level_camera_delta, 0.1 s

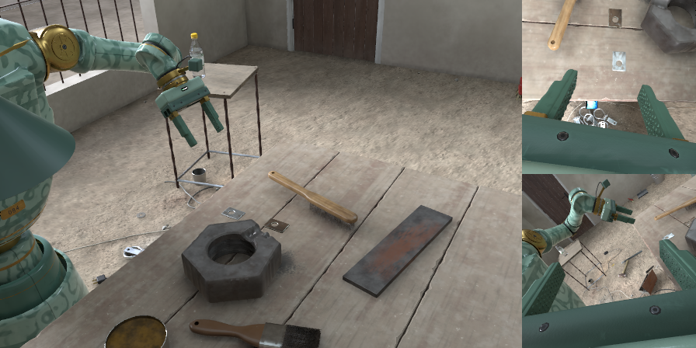R -449 347 680, 57 15 81, 73 37 -58, 110. L -154 504 1015, 48 79 -39, -68 5 -73, 71. Camera 1447, -3 52 85, 100 6 0

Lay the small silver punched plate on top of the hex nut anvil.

R500500500500500500500 L512537475500491503500
